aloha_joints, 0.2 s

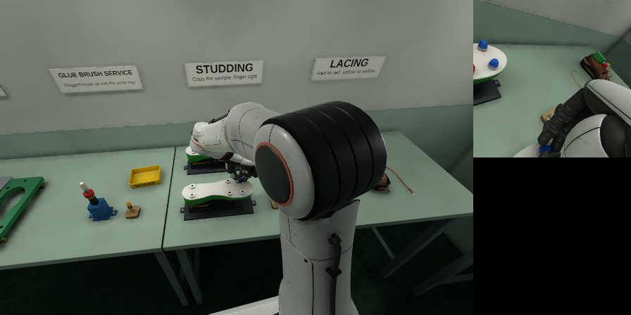R joints -13 11 115 -64 66 90, 583 -6 144, 1 0 -100, 39 -92 0, 6, tips 21 51 176, 34 78 178, 9 79 178, -14 57 85, -30 58 77. Torso joints 538. Base. Camera 23 138 761, 73 -17 -67, -22 -97 0
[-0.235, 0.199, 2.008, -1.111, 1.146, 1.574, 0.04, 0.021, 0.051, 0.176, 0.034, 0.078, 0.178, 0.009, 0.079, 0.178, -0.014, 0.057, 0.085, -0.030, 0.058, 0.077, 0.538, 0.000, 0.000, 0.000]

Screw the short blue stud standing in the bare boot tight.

[-0.245, 0.357, 1.791, -1.086, 1.523, 1.709, 0.00, 0.022, 0.063, 0.173, 0.033, 0.073, 0.176, 0.008, 0.073, 0.175, -0.014, 0.058, 0.081, -0.030, 0.058, 0.074, 0.538, 0.000, 0.000, 0.000]
